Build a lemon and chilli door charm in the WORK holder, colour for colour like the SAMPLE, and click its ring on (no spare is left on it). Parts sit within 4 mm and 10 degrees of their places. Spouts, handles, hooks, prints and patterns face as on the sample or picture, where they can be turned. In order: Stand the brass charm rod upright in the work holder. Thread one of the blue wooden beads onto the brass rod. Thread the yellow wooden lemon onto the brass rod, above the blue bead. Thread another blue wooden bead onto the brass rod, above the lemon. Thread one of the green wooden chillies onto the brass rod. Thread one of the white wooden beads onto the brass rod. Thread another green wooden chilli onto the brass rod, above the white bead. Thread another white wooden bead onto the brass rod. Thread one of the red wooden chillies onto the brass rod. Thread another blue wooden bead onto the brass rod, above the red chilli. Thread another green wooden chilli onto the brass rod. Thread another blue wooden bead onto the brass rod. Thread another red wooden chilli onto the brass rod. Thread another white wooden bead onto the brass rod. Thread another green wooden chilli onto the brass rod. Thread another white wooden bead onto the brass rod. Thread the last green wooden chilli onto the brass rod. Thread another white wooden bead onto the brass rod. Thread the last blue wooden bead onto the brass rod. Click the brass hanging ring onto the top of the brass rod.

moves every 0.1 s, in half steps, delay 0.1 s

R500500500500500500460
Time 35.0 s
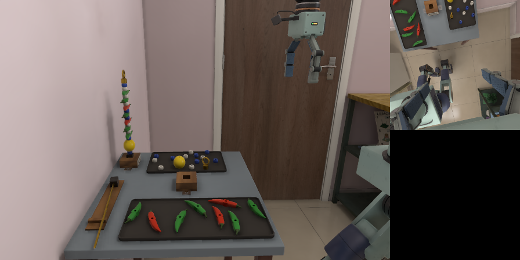C518 R578528454500600499489501599138e639439394

R484506496500496496460
R460516490502488490460
R432528483506482484460
R416536479508478480460
R408540475508474478460
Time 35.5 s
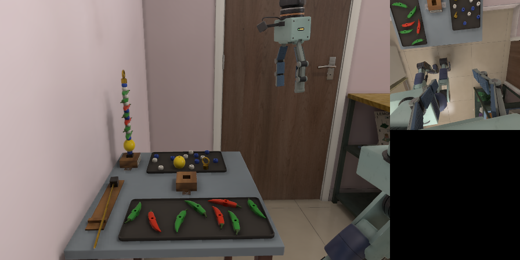C518 R565533451511599504477499597086e623439395

R406540475508472480460
R408540475510472482460
R408540473510474484460
R408542473510474486500
R408542475512472488500
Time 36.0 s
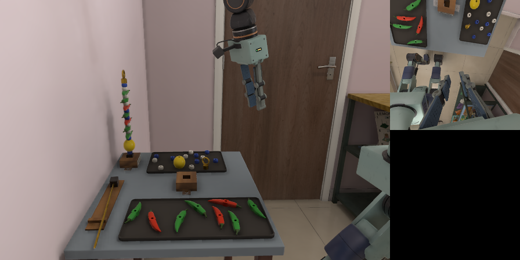C518 R540544444526595517453497588017e593445393

R408540475514470488500
R408540473514470490500
R408542475512470492500
R408542475512470492500
R408540475514470494500
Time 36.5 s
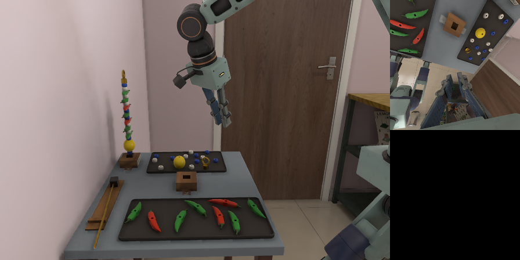C518 R515555438529588537430493571017e571458387

R406542473514468496500
R408542475512468498500
R408542475512468500500
R408542477512466502500
R406544475512466502500
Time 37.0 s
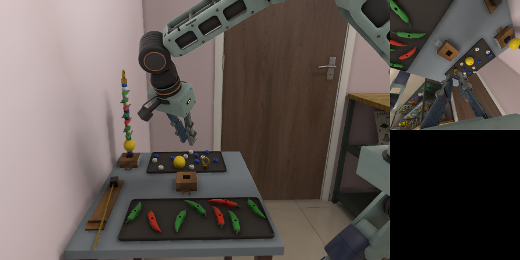C518 R490566431518582554412489546017e556474380

R406544475510466502500
R408544477508466504500e470556474
R408544477508464506500
R410548475508462506500
R410548479506462508500
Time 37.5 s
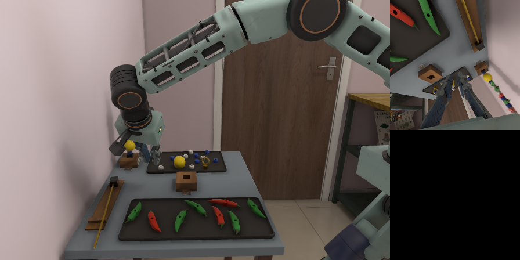C518 R464579423497577564402485515017e547491374

R410544483504464508500
R418534487502466508500
R432526491502472506500
R454514496500482506500
R480506500500492504500
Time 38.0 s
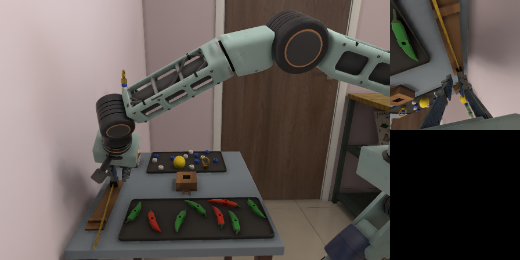C518 R445588420477575562403480488017e542502375

hold
hold
hold
hold
R490520500
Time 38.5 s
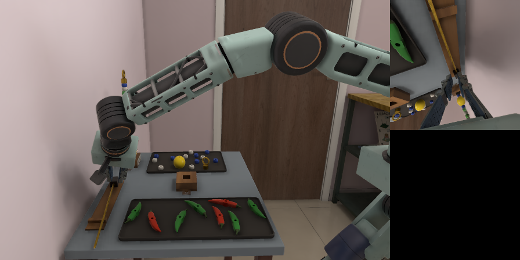C518 R445588420476575562403479487017e542502375

R480538502
R484542502
R492526500
R496512500500498500500
hold
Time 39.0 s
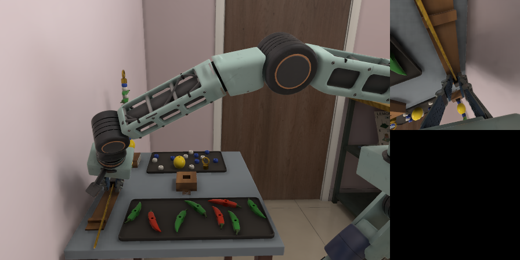C518 R441595420476575562403480487017e540511376

hold
R500506500500500500483
hold
R498504500
hold
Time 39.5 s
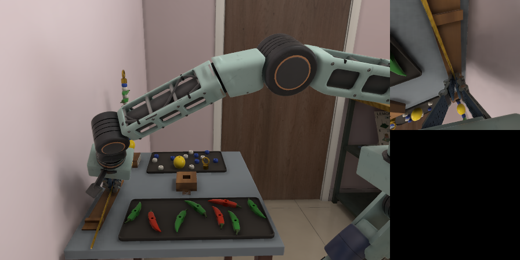C518 R441595420476575562403480487004e540511376

hold
hold
hold
hold
R504478502498500500500
R510456502494500500500
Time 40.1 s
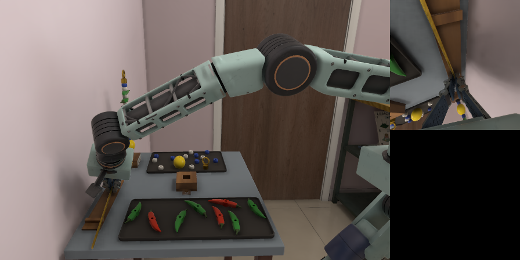C518 R442594420476575561403480487004e540509376

R514448504482500496500
R516458506472502492500
R518466508466502492500
R520468508464502492500
R526470510464502492500
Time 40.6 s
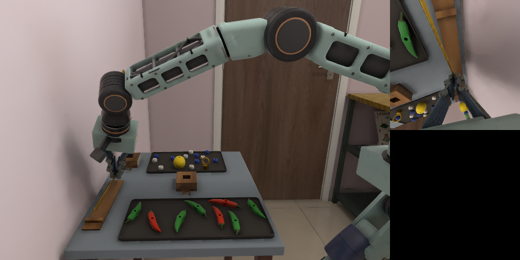C518 R446583421481589541402483492004e543495389

R528472510464502494500
R530474510464502494500
R530476512466502494500
R532480514466504496500
R536482512464504496500
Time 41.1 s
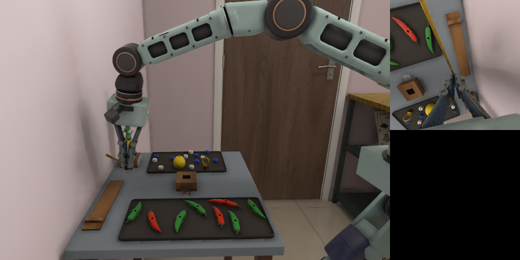C518 R455577425487599510401487500004e548488406

R538482514464502496500
R540486514464502496500
R542488516464504496500
R542490516464504496500
R544492516464504498500
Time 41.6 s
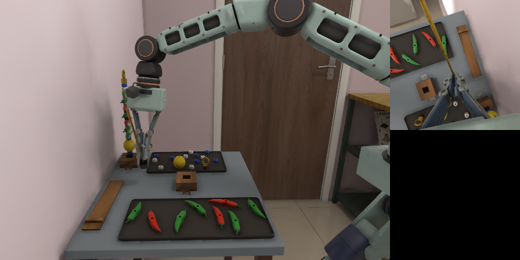C518 R466574429490597477401492506004e555486423

R546496518466504498500
R548498518466504498500
R550504518464506500500
R552506518464506500500
R556508520464504500500
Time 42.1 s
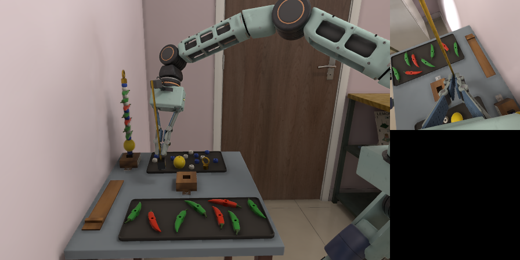C518 R479574433489584447401496513004e564487440

R558514518464504500500
R558518518466504500500
R554516518470504502500
R544514514478504502500
R526508506488502500500
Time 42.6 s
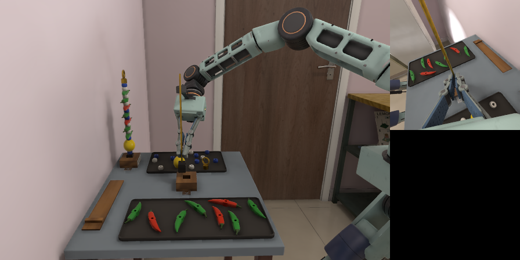C518 R493578438486565426402499518004e574494454

hold
R500500500
hold
hold
hold
R500502498
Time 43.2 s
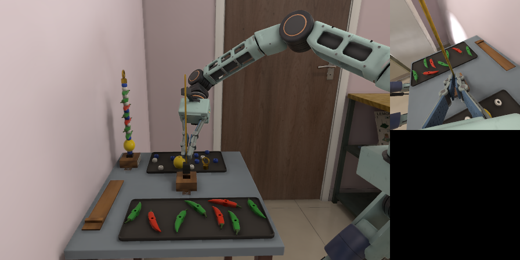C518 R494579438486564425402500518004e574495455

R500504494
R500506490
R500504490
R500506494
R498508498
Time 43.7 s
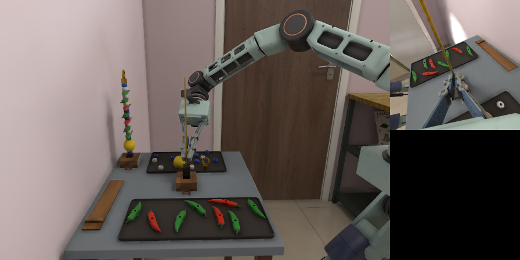C518 R494580436486564425402500518004e574494455

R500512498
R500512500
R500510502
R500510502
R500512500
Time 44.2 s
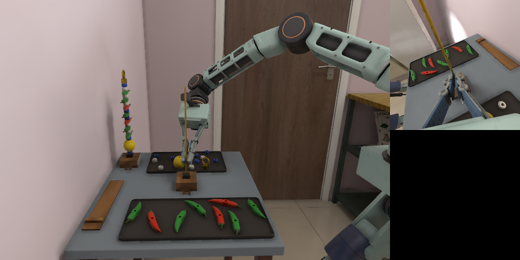C518 R494583436486564425402500518004e573496455

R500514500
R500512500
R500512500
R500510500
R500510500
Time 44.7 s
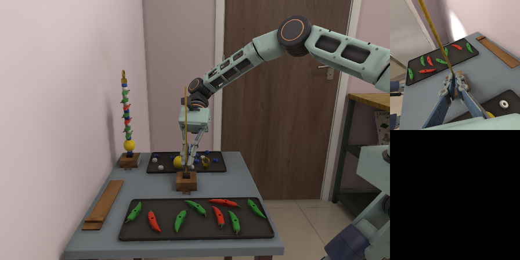C518 R494586436486564425402500518004e573498456

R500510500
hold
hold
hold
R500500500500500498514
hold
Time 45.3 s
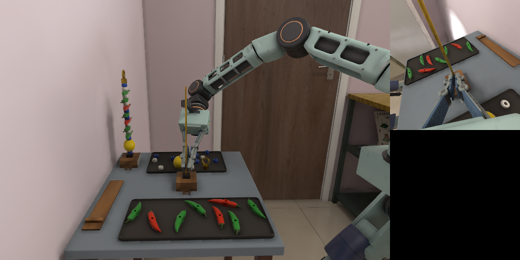C518 R494588436486564425402500518004e572499456

hold
hold
hold
hold
hold
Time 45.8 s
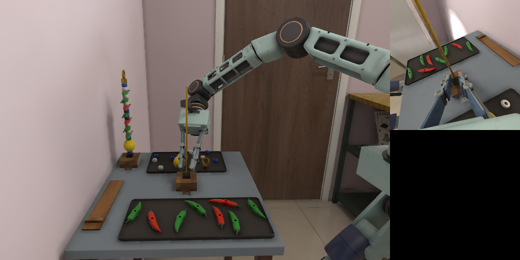C518 R494588436487565425402501518020e572499456

hold
hold
hold
R504488522
R508476548502500500505
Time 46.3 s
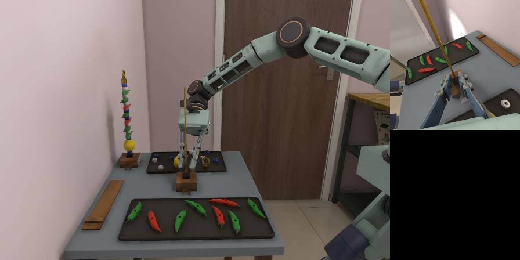C518 R494587436487564425402501518020e573499456

R509470570514504498500
R509470578526506494500
R505476584532510492500
R503490588532512492500
R507514584532512492500
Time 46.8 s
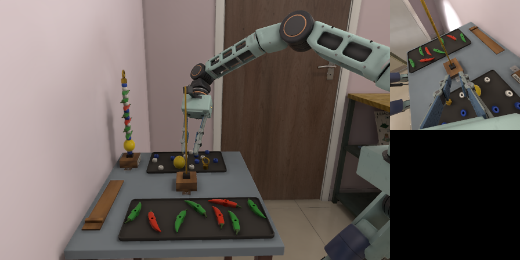C518 R496580457485578439403501524025e574493454

R515534576530512490500
R524544552526512492500
R528544524520510494500
R520528508512506496500
hold
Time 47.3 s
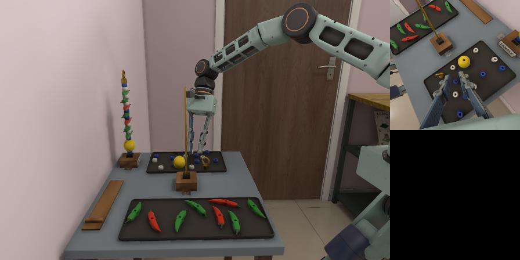C518 R502589471486591460406500534025e575488452

hold
hold
hold
hold
R500516498
R498530498
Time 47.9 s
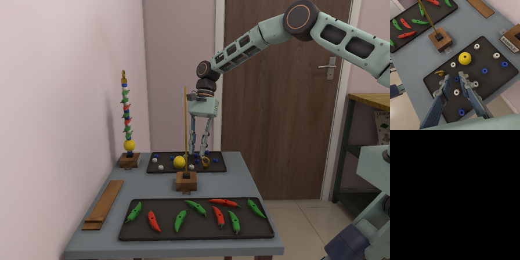C518 R502590471486591461406500534025e575488452

R498532500
R500524500
R500512500
R500506500500502500487
hold
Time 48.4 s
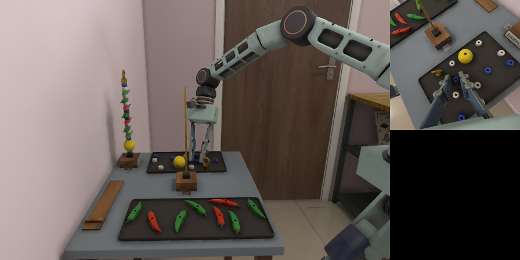C518 R502596471486591461406500534025e574491453

R502502500
hold
hold
R498474502500500500494
R494444502500502500500e502472484
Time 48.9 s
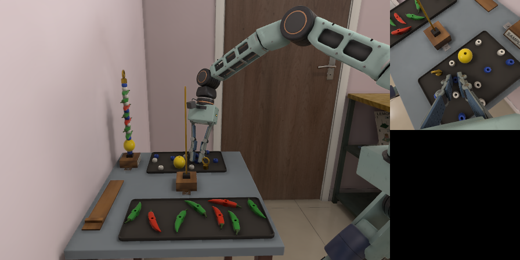C518 R502596471486591461406501535017e575490453

R490416500500506500500
R488406496500510500500
R488398492500512500500
R490398484500512500500
R492400476498512498500
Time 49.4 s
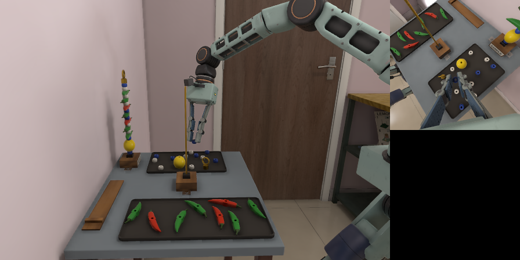C518 R499572470482591463410500543017e578477446

R494402470498514500500
R494404462498514500500
R496404458500512500500
R496410454500512500500
R498412450498514500500
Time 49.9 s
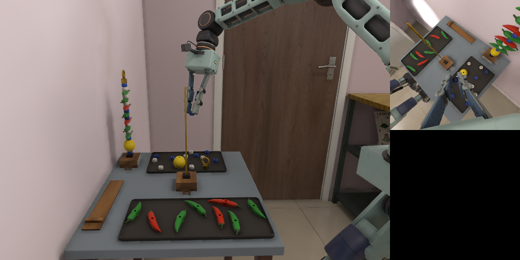C518 R498545461477591466416499554017e585462434

R498414444498514500500
R495418438500514500500
R493428430500514498500
R489438424498514498500
R487458430498512500500
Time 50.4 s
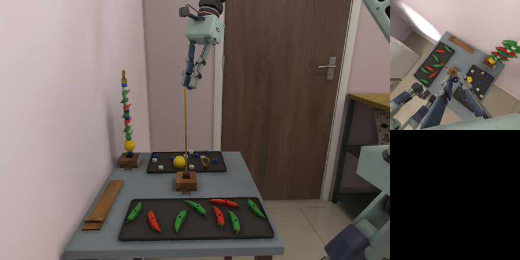C518 R496524444473591469424500565017e591451421

R484478442500508500500
R488494466500504500500
hold
hold
hold
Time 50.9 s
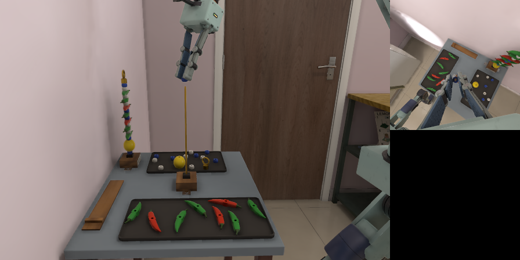C518 R494519433471591470428500569017e593449416

hold
R500504500
R500510500
R500512500
R500512500
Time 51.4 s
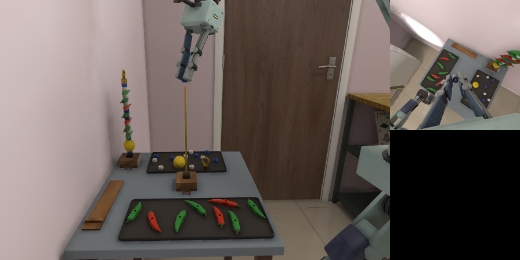C518 R494521433471591470428500569017e593449416

R500512500
R500512500
R500510500
R500510500
hold
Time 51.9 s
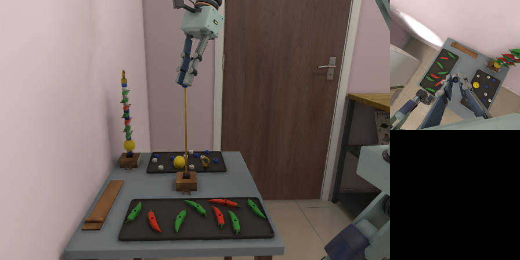C518 R494524433471591470428500569017e592450417

R500502500
hold
hold
R500530500
R500562500
R500586500
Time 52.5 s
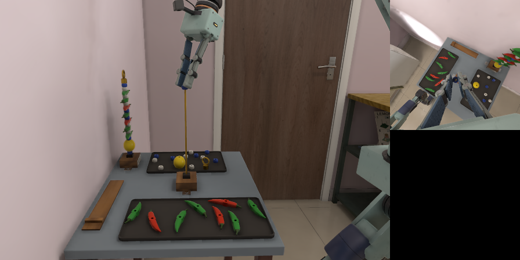C518 R494529433471591470428500569017e592450417

R500596500
R500600500
R500600500
R500600500
R500600500
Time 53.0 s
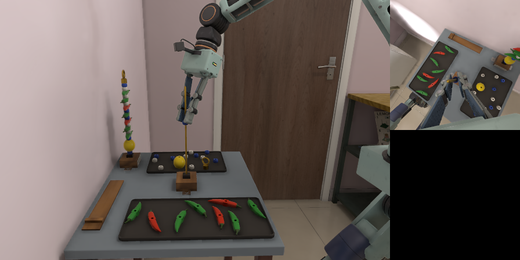C518 R494555433471591470428500569017e586455423

R500600500
R500598500
R502594500
R502582500
R500556500
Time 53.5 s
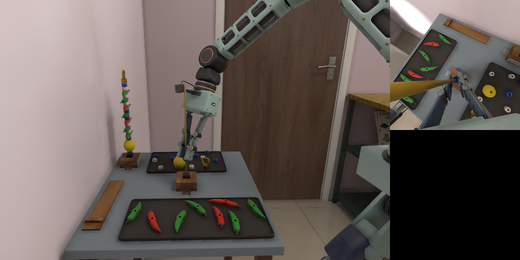C518 R494582433472591470427500569017e578465431

R500532500
hold
R500502500
hold
hold
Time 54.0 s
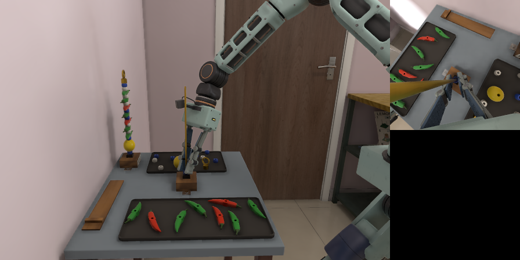C518 R494588433471591470428500569017e576467432

R500500500500500500510
R500500500500500500509
hold
hold
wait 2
R518484518
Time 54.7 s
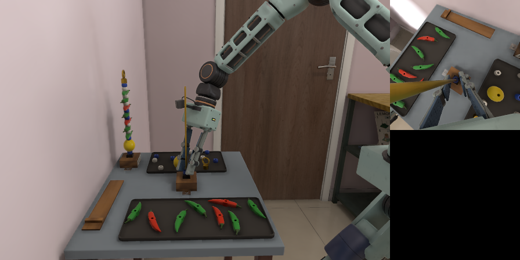C518 R494588433471591470428500569026e576467432

R534470540500502500526
R529460566500508500500
R511464582498514500500
R477482588498518500500
R451504584500518500500
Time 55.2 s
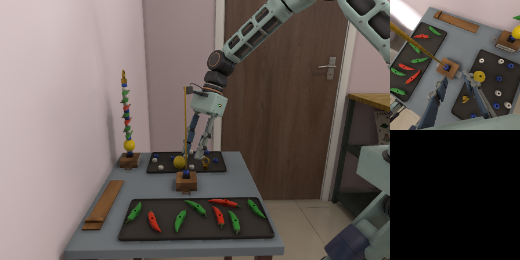C518 R497580451468591473435500576052e582465436

R443520566500516500500
R454524550500512500500
R474516526
R492506510502504502500
R500500500502502502500
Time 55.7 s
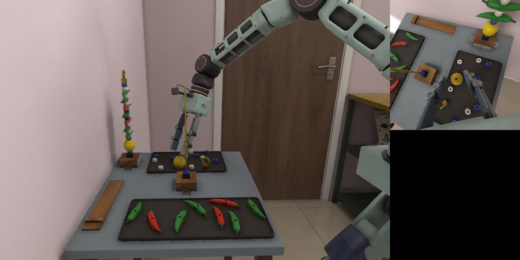C518 R488584462466591475441500581052e575475440

hold
R498504500
R500522500
R500542500
R500546500
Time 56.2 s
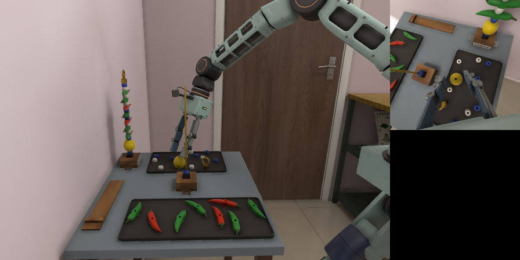C518 R488588462466591476441500581052e574477442

R500536500
R502520500
R500508500500500500480
R500502500
hold
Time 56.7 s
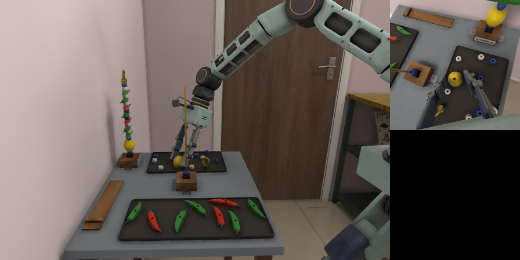C518 R488594462466591476441500581044e573479443

R500502500
hold
hold
hold
R500500500500500500490
hold
